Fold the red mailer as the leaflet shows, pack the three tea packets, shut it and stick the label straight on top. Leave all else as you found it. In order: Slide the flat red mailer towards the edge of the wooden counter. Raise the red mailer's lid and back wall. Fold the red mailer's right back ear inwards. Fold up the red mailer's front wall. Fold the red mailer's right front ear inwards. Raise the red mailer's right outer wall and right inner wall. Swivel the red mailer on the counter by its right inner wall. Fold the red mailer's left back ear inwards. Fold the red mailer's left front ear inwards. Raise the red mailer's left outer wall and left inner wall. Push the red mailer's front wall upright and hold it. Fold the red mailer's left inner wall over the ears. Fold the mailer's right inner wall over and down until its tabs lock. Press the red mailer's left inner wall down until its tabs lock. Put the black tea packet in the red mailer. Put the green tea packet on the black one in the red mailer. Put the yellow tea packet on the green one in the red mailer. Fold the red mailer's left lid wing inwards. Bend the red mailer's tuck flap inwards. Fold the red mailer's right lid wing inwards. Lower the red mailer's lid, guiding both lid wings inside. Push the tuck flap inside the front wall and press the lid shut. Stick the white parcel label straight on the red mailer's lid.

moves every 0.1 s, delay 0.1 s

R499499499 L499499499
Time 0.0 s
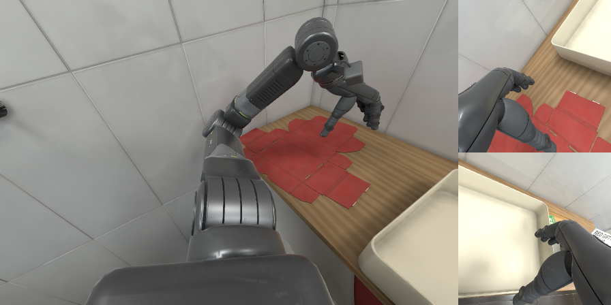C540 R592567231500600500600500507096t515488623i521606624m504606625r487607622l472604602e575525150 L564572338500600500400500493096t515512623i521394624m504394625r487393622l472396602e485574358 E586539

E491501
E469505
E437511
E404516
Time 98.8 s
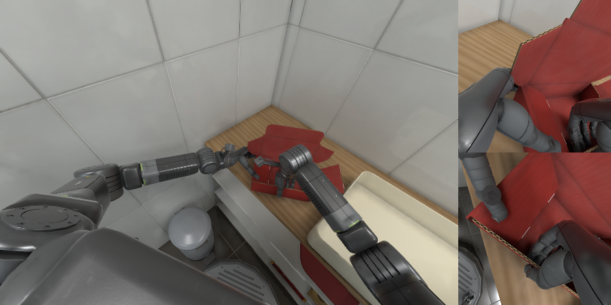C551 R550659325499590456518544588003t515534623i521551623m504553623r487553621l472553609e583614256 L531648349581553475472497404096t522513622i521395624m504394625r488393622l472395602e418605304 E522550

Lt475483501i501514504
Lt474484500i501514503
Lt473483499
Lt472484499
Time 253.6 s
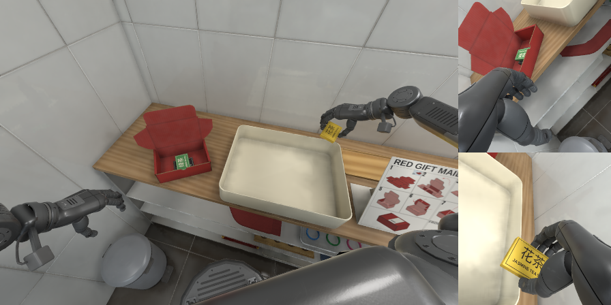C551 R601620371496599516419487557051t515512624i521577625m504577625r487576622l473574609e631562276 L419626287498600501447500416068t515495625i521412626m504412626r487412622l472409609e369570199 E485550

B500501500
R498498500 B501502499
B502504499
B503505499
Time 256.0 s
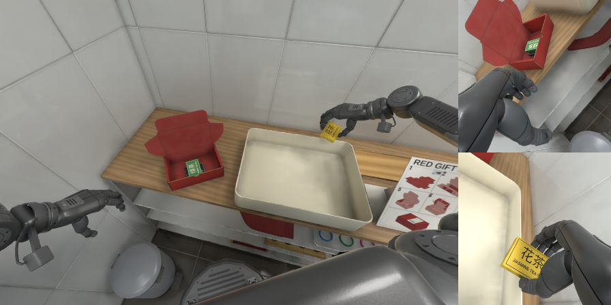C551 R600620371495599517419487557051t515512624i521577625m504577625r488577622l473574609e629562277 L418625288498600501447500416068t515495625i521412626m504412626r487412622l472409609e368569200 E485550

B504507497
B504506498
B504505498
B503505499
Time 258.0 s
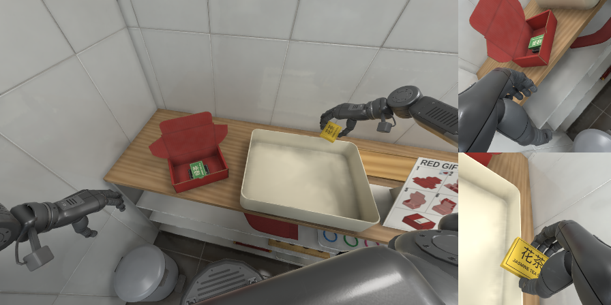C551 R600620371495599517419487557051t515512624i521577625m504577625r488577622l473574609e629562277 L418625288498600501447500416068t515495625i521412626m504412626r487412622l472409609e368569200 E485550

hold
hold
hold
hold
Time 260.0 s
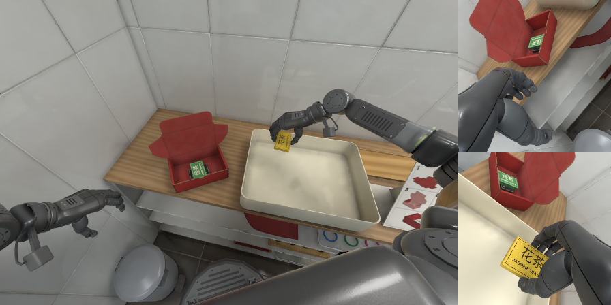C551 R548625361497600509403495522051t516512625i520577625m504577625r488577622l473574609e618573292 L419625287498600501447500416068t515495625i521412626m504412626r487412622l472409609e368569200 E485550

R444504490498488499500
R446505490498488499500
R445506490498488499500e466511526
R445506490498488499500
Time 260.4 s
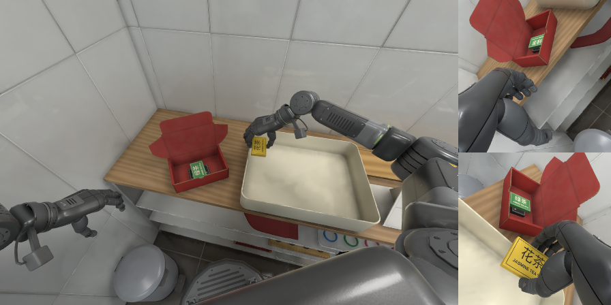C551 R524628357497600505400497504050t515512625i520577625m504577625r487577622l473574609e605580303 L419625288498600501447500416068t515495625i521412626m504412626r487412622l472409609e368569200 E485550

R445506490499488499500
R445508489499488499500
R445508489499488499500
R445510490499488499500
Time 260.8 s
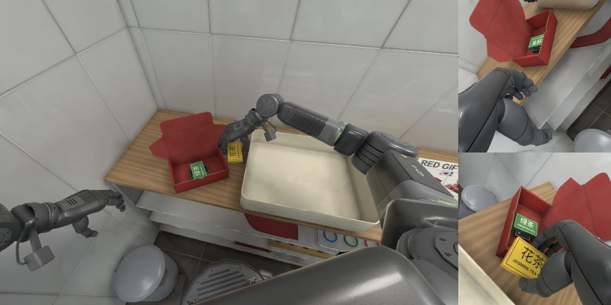C551 R501632353498600503401499486050t515512625i520577625m504577625r487577622l473574609e587585312 L419626287498600501447500416068t515495625i521412626m504412626r487412622l472409609e368570200 E485550

R445510491499488499500
R445511491499488499500e446503514
R445510491499488499500e444501511
R458508493499491500500e455501506
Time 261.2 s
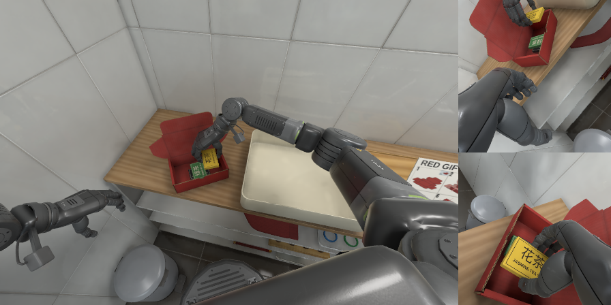C551 R480636349500600501404500471050t515512625i520577625m504577625r487577622l473574609e570587317 L419626287498600501447500416068t515495625i521412626m504412626r487412622l472409609e368570200 E485550

R480503496
R497499499
hold
hold
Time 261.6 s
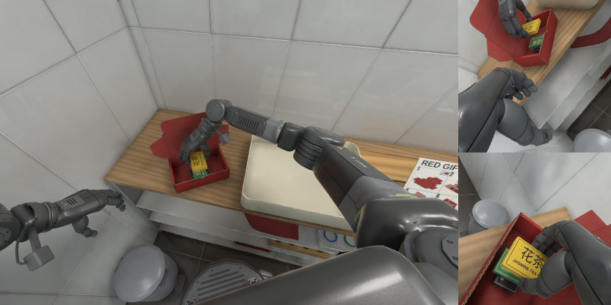C551 R472638348500600500406500465050t515512625i520577625m504577625r487577622l473574609e559587318 L419625288498600501447500415068t515495625i521412626m504412626r487412622l472409609e369570200 E485550

hold
R501499499t498514498i500492499
hold
hold
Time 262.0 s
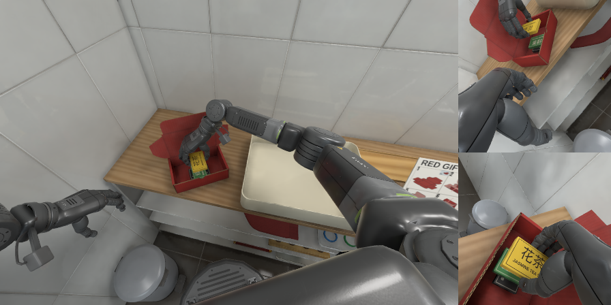C551 R472638348500600500406500466050t515512624i520577625m504577625r487577622l473574609e559587318 L419626287498600501446500416068t515495625i521412626m504412626r487412622l472409609e369569200 E485550

R502499500
hold
hold
R500512502t501514499
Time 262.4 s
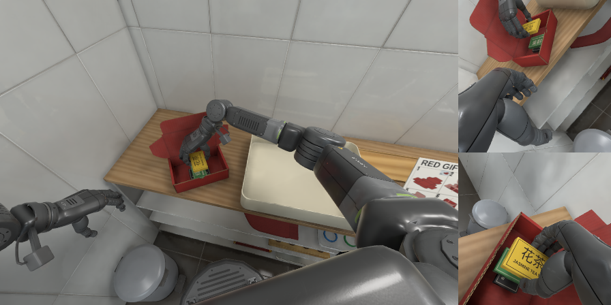C551 R472638348500600500406500466051t514512624i520577625m504577625r487577622l473574609e559587318 L419625287498600501447500416068t515495625i521412626m504412626r487412622l472409609e369570200 E485550

R499524505
R499528505
R500523504
R501517502
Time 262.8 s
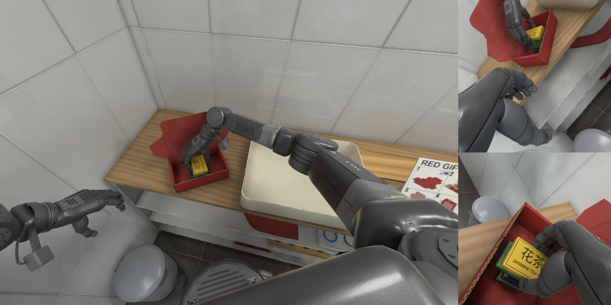C551 R472648350500600500406500466051t515512624i520577625m504577625r487577622l473574609e555591316 L419625287498600501447500416068t515495625i521412626m504412626r487412622l472409609e369570200 E485550

R501511500501501500500
R501505499
R501501499
hold
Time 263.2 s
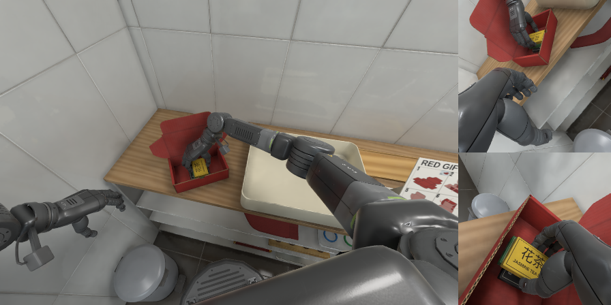C551 R472652350500600500406500467051t515512624i520577625m504577625r487577622l473574609e554592316 L419625287498600501447500416068t515495625i521412626m504412626r487412622l472409609e369570200 E485550

hold
Rt500507500i500496500m500498500r500499500 L499500522503500495500t500496500i500505500m500506500r500505500l500507501
Rt500501500i500500501m500499500r500499500 L498500545506501490500t500490500i500511500m500511500r500511500l500513501
Rt500499500i500501500m500501500r500501500l500501500 L498501556507501488500t500489500i500511500m500512500r500512500l500512500
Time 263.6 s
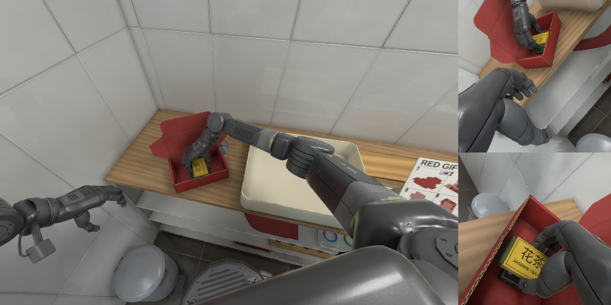C551 R471652350500600501406500467052t515511625i520578626m504578626r487577622l473574609e553592316 L418626294503600503447504415059t515491625i521417626m504417626r487416622l472416610e369577202 E485550

Rt500499500i500502500m500502500r500502500l500502500 L497500500500500500500t500490500i500505500m500505500r500505500l500503499
Rt500498500i500502499m500503500r500503500l500503500 L498499501t500497500i500504500m500504500r500504500l500502500
Rt500498500i500503500m500503500r500504500l500504500 Lt500497500l500501500
Rt500493500i500509500m500509500r500510500l500513500 Lt500499500
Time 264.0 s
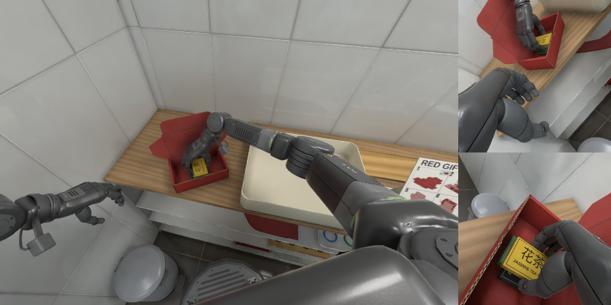C551 R471652350500600501406500467056t515509625i520580625m504580626r487580622l473577609e554592316 L418626294503600503447504415043t515483625i521424626m504424626r487424622l472422609e370577202 E485550

Rt500496500l500511500 Lt500496499i500503499m500502499
Lt500499500i500501500m500501500
Ri501502500l500502500 E503499
Rl500502500 E519494
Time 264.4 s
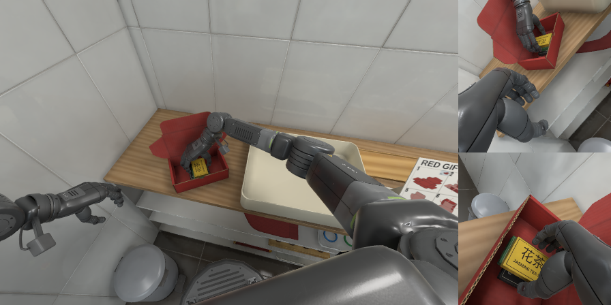C551 R471652350500600501406500467068t515505625i520588626m504588626r487588622l473588609e554592316 L418626294503600503447504416039t515480624i521426625m504426625r487425622l472423609e370577202 E485550

E544487
Rl500501500 E574478
E603469
Rl500502499 E628462
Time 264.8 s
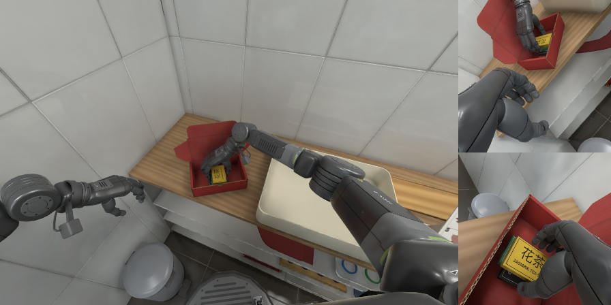C546 R506654353500600500400500493069t515505625i521588626m504588626r487589622l472590609e576594297 L439628313504600502426504433040t515481625i521426626m504426626r487425622l472423609e368579237 E501545

E647457
E659453
R500499499l500500501 E662452
Rl500501500 E658453
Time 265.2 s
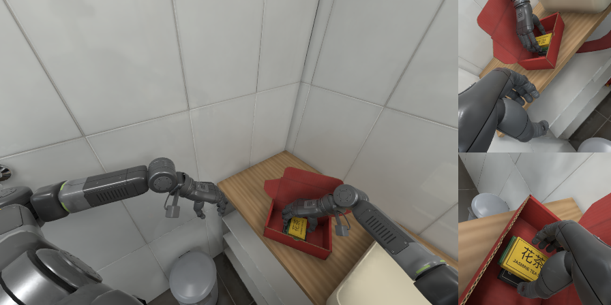C535 R584659322500600500417500556069t515505625i521588626m504588626r487589622l472591608e606600235 L507633331504600500400504493040t515481625i521426626m504426626r487425622l472423609e405584315 E539534

Rl500499500 E645457
Rl500499500 E627463
Rl500501500 E601470
Rl500499500 E571479
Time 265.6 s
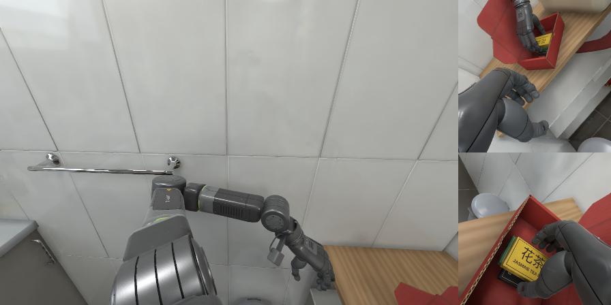C525 R625664260501600500461500592069t515505625i521588626m504588626r487589622l472590609e595604175 L566638310503600497413504549040t515481625i521426626m504426626r487425622l472423609e472589353 E572524

Rl500499500
Rl500500501
Rl500500501
hold
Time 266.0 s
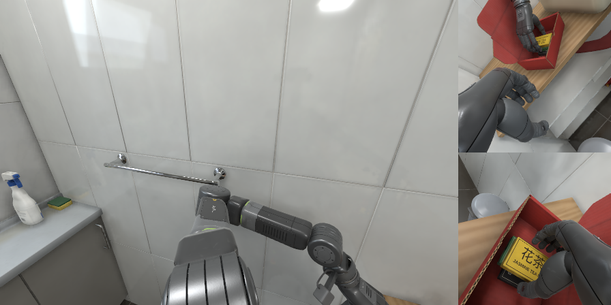C523 R629665243500600500474500597069t515505625i521588626m504588626r487589622l472590609e588606163 L577639301503600497420504560040t515481625i521426626m504426626r487425622l472423609e489590356 E580522

Rl500501500
hold
Rl500501500
hold
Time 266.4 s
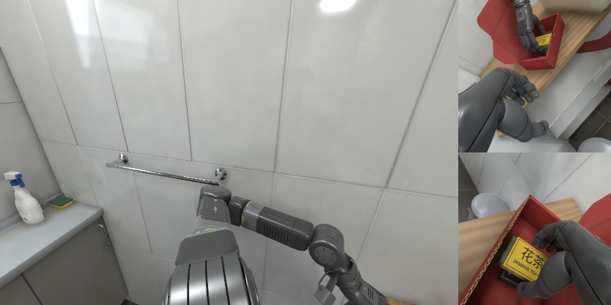C523 R629665243501600500474500597069t515505625i521588626m504588626r487589622l472590609e588606163 L577639301503600497420504560040t515481625i521426626m504426626r487425622l472423609e490590356 E580522

Le498514495
Le496527490
Le496534486
Le497535484
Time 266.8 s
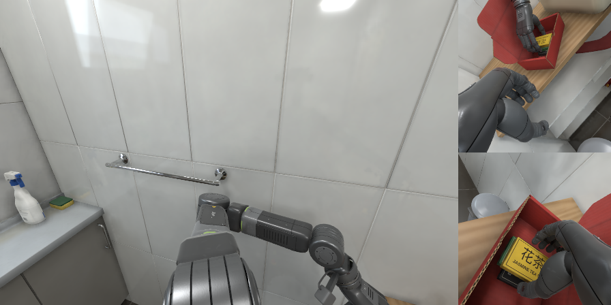C523 R629665243501600500474500597069t515505625i521588626m504588626r487589622l472590609e588606163 L577639301503600497420505560040t515481625i521426626m504426626r487425622l472423609e489595354 E580522

Le498536481
L499499498501500500500e500536479
Le501528482
hold
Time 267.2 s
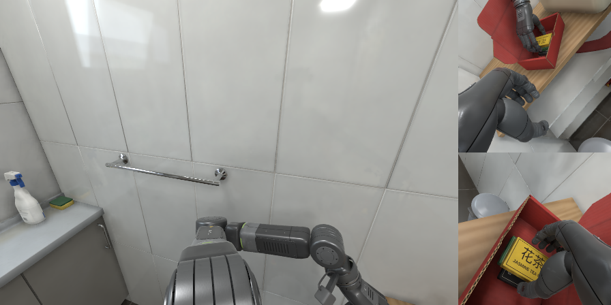C523 R629665243501600500474500597069t515505625i521588626m504588626r487589622l472590609e588606163 L577639300503600497420504560040t515481625i521426626m504426626r487425622l472423609e488613344 E580522

hold
hold
E499501
E486505
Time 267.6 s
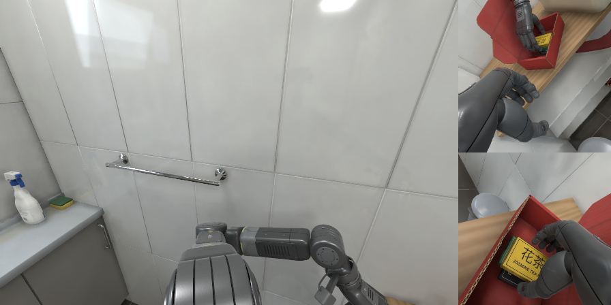C523 R629665243501600500474500597069t515505625i521588626m504588626r487589622l472590609e588606163 L577639301503600497420504560040t515481625i521426626m504426626r487425622l472423609e488613344 E580522

E461514
E429525
E398536
E372545
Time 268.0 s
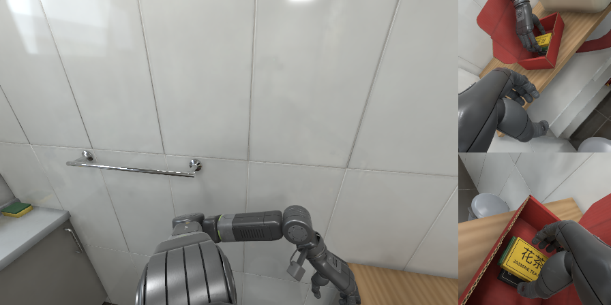C528 R620662274501600500451500587069t515505625i521588626m504588626r487589622l472590609e600603186 L555636317504600498408504538040t515481625i521426626m504426626r487425622l472423609e458611337 E565527

E355550
E347553
E347553
E359550
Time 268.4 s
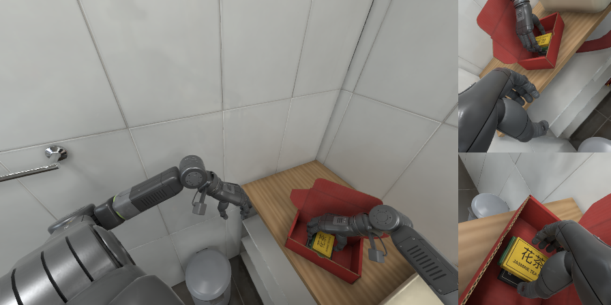C539 R574657330500600500412500548069t515505625i521588626m504588626r487589622l472590609e604598245 L497631331504600500402504483040t515481625i521426626m504426626r487425622l472423609e404605297 E533538

E379543
E408532
E442520
hold
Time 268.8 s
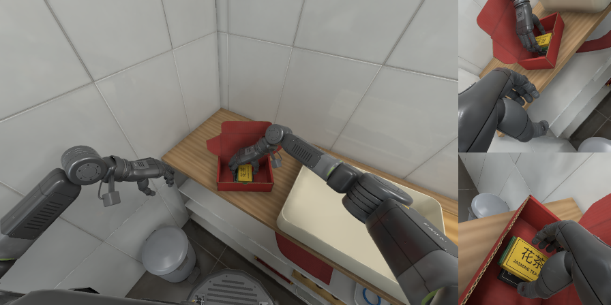C550 R513652353500600500400500499069t515505625i521588626m504588626r487589622l472590609e580593294 L444626317503600502422504437040t515481625i521426626m504426626r487425622l472423609e381601241 E504549

hold
hold
hold
hold
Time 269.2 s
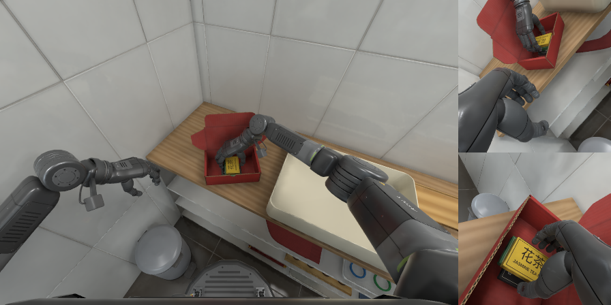C551 R505652354500600500400500492069t515505625i521588626m504588626r487589622l472590609e576592299 L439626313503600503427504432040t515481625i521426626m504426626r487425622l472423609e380600234 E500550

hold
L505499520501500495500
L509500540503501490500
L512500550504501488500e522521533
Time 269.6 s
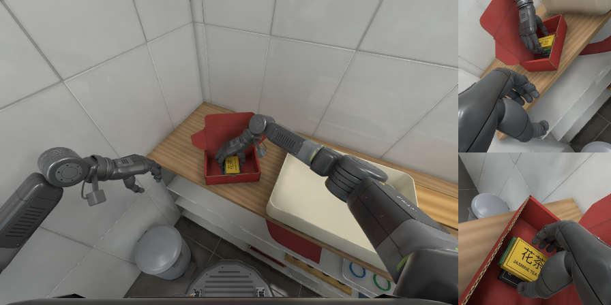C551 R505652354500600501400500492069t515505625i521588626m504588626r487589622l472590609e576593299 L440626321510599504427510433040t515481625i521426626m504426626r487425622l472423609e383603239 E500550

R501497500 L512501550504500488500e525520533
R501487498 L512501549504500488500e525517533
R501474495 L512500548504500488500
R502468492501500500500 L512500546505500488500
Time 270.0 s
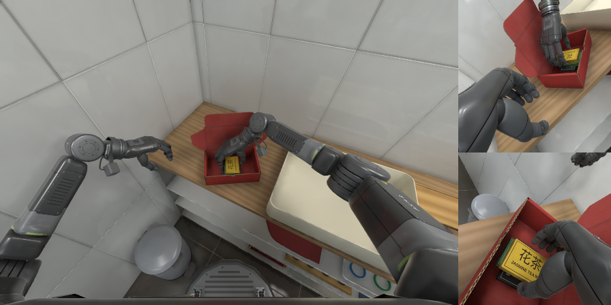C551 R505647353500600500400500492069t515505625i521588626m504588626r487589622l472590609e578591299 L446627342528596509430526434040t515481625i521426626m504426626r487425622l472423609e393610253 E500550

R505467490502499500500 L512500547505499488500
R514475489506498500500 L512501547505499489500
R525485490511496500500 L511500544505500490500
R538495491516494501500 L508500528503499493500
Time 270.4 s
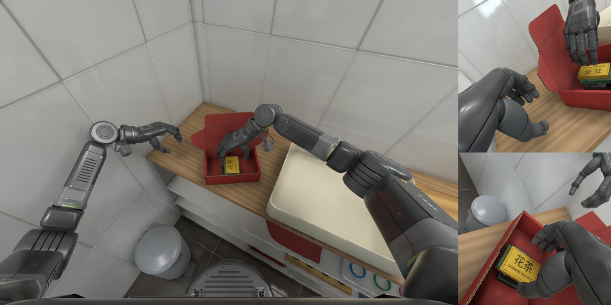C551 R508637350500600507400501490069t515505625i521588626m504588626r487589622l472590609e585588298 L450627360542590514435540436040t515481625i521426626m504426626r487425622l472423609e402612264 E500550

R546502492519493501500 L504499510502498498500
R549506493520492500500e546499469
R545506494519492500500 L501498498
R528504497512495500500
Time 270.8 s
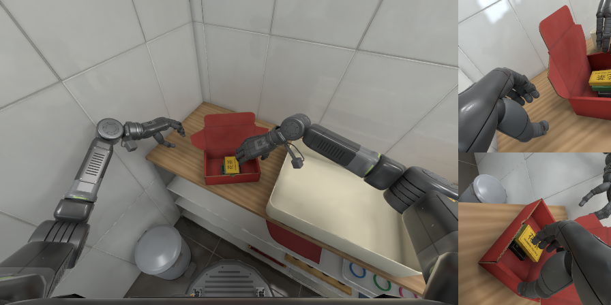C551 R529638348497593537402505479069t515505625i521588626m504588626r487589622l472590609e607588284 L452627365545588517437544436040t515481625i521426626m504426626r487425622l472423609e406612269 E500550

R511501499
hold
hold
hold
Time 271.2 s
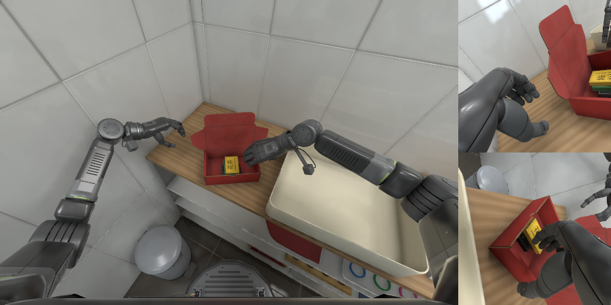C551 R531638348496591541403506478069t515505625i521588626m504588626r487589622l472590609e610588282 L452627366545588517437544436040t515481625i521426626m504426626r487425622l472423609e406612269 E500550

hold
L500498497
R500499498 L500498497
L500498497
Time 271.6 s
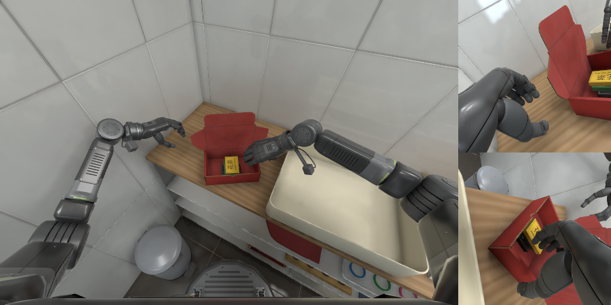C551 R531638348496591540403506478069t515505625i521588626m504588626r487589622l472590609e610588282 L452627365545588517437544436040t515481625i521426626m504426626r487425622l472423609e406612269 E500550

hold
hold
R500510502m500499500l500499500
R499520504500499500500t500506500i500494500m500493500r500494500l500493500
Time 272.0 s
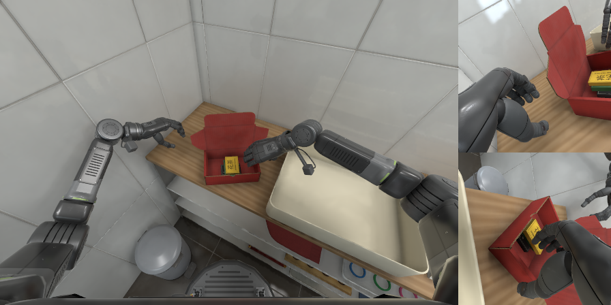C551 R531640348497591540403506478069t515505625i521588626m504588626r487589622l472590609e609589282 L452627365545588517437544436040t515481625i521426626m504426626r487425622l472423609e406612269 E500550

R499524504t500511500i500489500m500488500r500489500l500488500
R499522504t500511500i500489500m500488500r500489500l500488500
R500522504t500511500i500489500m500487500r500488500l500488500
R500520503t500510500i500488500m500493500r500489500l500495500
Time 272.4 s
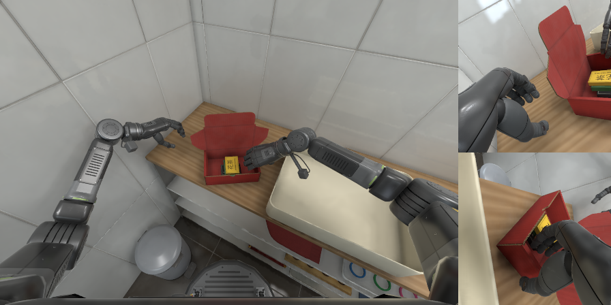C551 R531650350496591540403506477045t515516625i521576626m504575626r487577622l472576609e606593282 L452627365545588517437544436040t515481625i521426626m504426626r487425622l472423609e406612268 E500550

R500512501t500510500i500494500m500494500r500494500l500495500
Rt500503500i500495500m500496500r500495500l500497500
Rt500504500
Rt500503499i500496499m500498499
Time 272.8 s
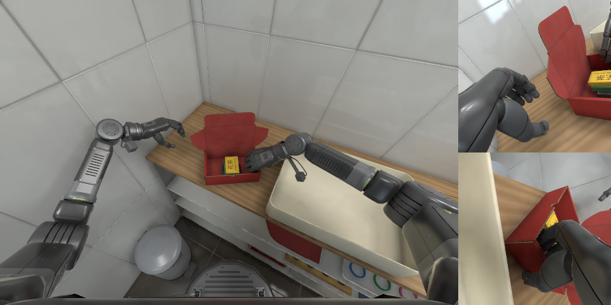C551 R531654351496591540403506477030t515524625i521569626m504568626r487569622l472571609e605595282 L452627365545588517437544436040t515481625i521426626m504426626r487425622l472423609e406612268 E500550

Rt501508498i500495499m500498499
Rt500501500i500500499m500500499
R500499500i500502500m500501500 L500499500
hold
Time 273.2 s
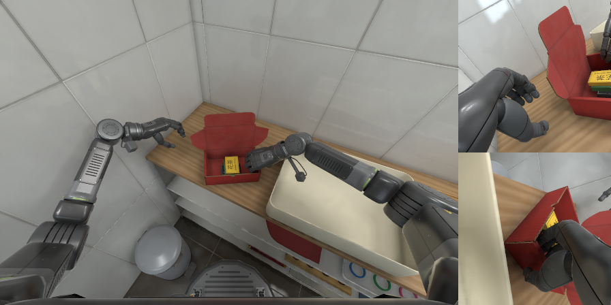C551 R531654351496591540403506477025t515527624i521566625m504567625r487568622l472570609e605595282 L452627365545588517437544436040t515481625i521426626m504426626r487425622l472423609e406612269 E500550

R500499500 L501499500
hold
hold
hold
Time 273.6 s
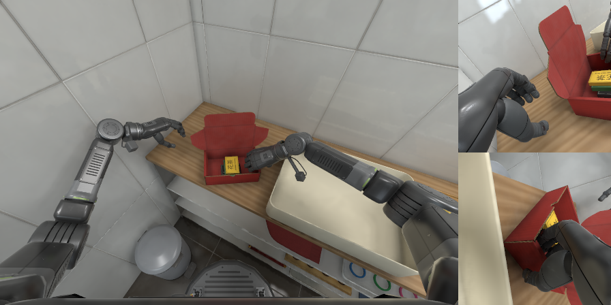C551 R531654351496591540403506477027t515526625i521568625m504568625r487568622l472570609e604595282 L452627365545588517437544436040t515481625i521426626m504426626r487425622l472423609e406612269 E500550

Rt500506500i500496500m500496500r500494500l500495500
R500499499500501500500
Rm500496500r500494499l500495500
R499499499500501501500t500505500i500496500m500496500r500494499l500495500
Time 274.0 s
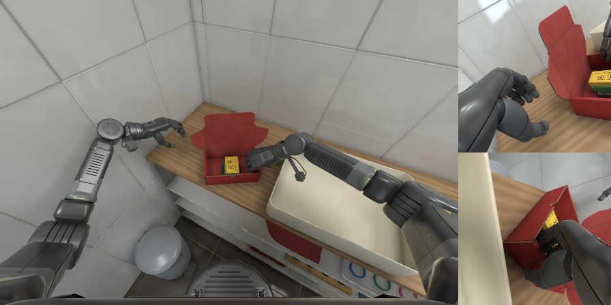C551 R531654351497591540403506478018t515531625i521564625m504564625r487562622l472565609e605595282 L452627365545588517437544436040t515481625i521426626m504426626r487425622l472423609e406612269 E500550

Rt500505500i500496500m500496500r500494500l500495500
Rt500505500i500496500m500496500l500495500
Rt500505500i500496500m500496500r500495500l500495500
R501499499500499499500t500500499i500496500m500496500r500494500l500495500
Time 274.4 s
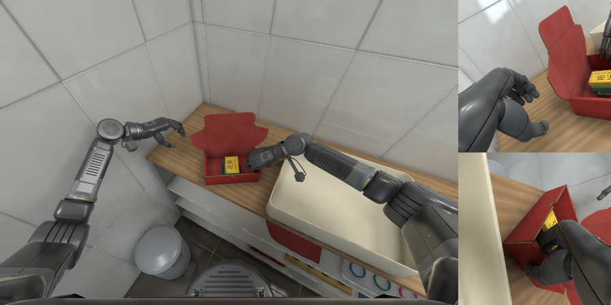C551 R531653351496591540402505478009t515535625i521560625m504559625r487556622l472559609e604595282 L452627365545588517437544436040t515481625i521426626m504426626r487425622l472423609e406612269 E500550

Ri500498500m500496500l501494500
Ri500501500m500495500r500499500
R501501500m500495500 L500499499
R501504500i500499500m500501500r500499499
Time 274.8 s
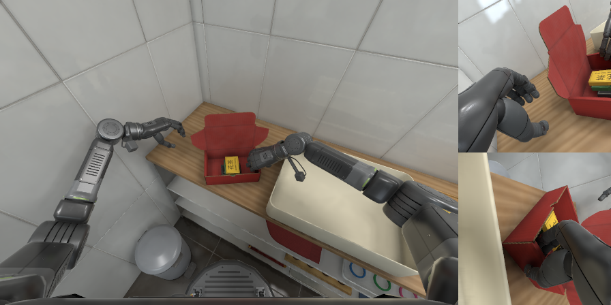C551 R531654351496591540403506477009t515534624i521559625m504555625r487553622l473554609e605595282 L452627365545588517437544436040t515481625i521426626m504426626r487425622l472423609e406612269 E500550

R501505500t501512497i499493498m500498498r501498499
R501505500t502523492i499487496m500495497r501497499
R501503500t504530487i499484494m501491496r501496498
Ri499485494
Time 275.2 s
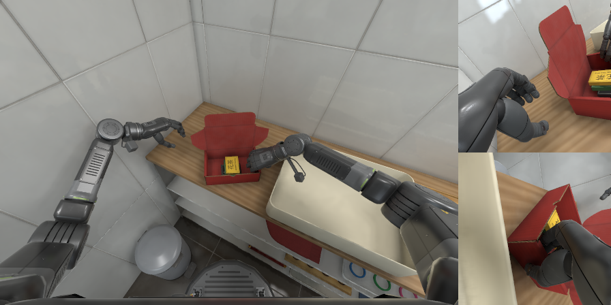C551 R531655352496591540403506478004t515537624i521557625m504555625r488552622l473553609e604595282 L452627365545588517437544436040t515481625i521426626m504426626r487425622l472423609e406612269 E500550

Ri499484493m501491496l500499500
hold
L502500500
Ri499485494 L512504503499505497500
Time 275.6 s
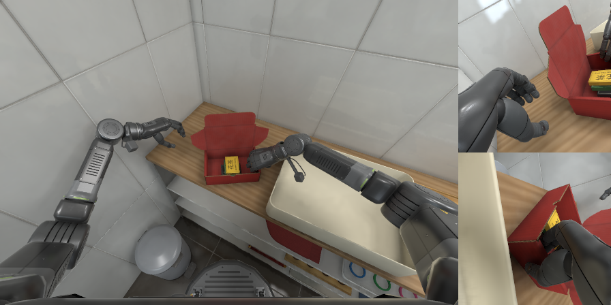C551 R531655352496591540403506478003t515537624i521557625m505555625r488552621l473553609e604595283 L452627365545588517437544436040t515481625i521426626m504426626r487425622l472423609e406612269 E500550

L521508503499510494500
L523508492500508494500
L519507477502502495500
L519505472504498495500
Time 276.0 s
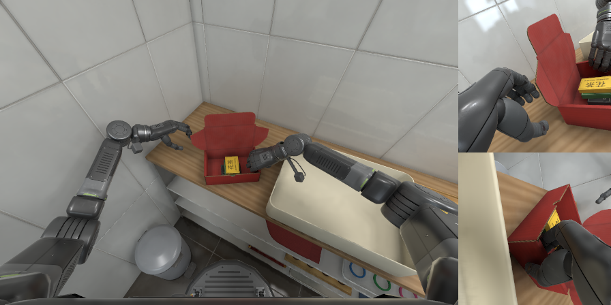C551 R531655351496591540403506477003t515537624i520557625m505555625r488552621l473553609e604595282 L461631362553584513435549442040t515481625i520426626m504426626r487425622l472423609e410615268 E500550

L522504475506497494500
L528502485507496493500i501499500
R500502500500500500500 L532501495507496492500
L532499507507497492500
